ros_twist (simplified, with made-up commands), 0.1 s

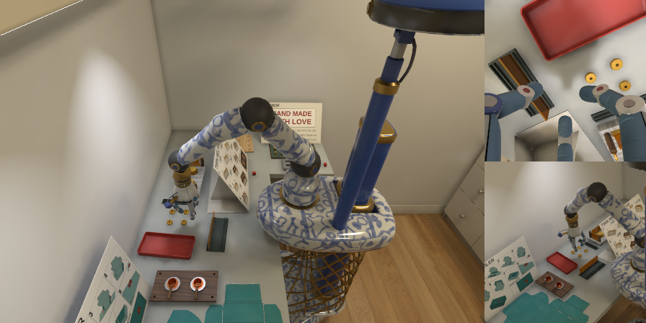R 501 57 138, -2 -2 -100, 49 -87 1, 46, tips 0 -38 147, 24 14 147, -24 14 147. Base. Camera 308 827 993, -1 -78 -62, -100 1 1

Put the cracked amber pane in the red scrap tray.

twist: {linear: {x: 0.058, y: -0.228, z: 0.002}, angular: {x: 0.01, y: 0.02, z: 0.69}}
gripper: {position: 0.035}
thumb: {thumb_x: 0.000, thumb_y: 0.014, thumb_z: 0.000}
index: {index_x: -0.011, index_y: -0.003, index_z: 0.001}
middle: {middle_x: 0.013, middle_y: -0.003, middle_z: 0.001}
cmd_vel: {linear: {x: 0.000, y: 0.000}, angular: {z: 0.00}}
